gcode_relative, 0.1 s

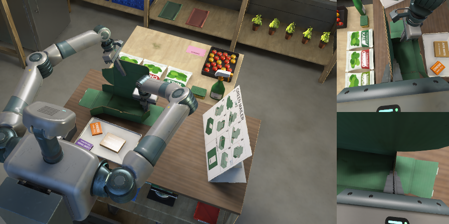R 706 -99 35, 17 1 -99, 3 -100 0, 2. L 775 60 199, 0 -43 -90, -100 -4 1, 2. Base. Camera -430 -503 1529, 61 15 -78, 32 -95 7

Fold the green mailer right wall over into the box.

T1 G91 G1 X-0.2 Y0.0 Z-4.9 A0.0 B0.0 C0.0 S0.3
T2 G91 G1 X-0.4 Y0.0 Z0.2 A0.0 B0.0 C0.0 S0.1
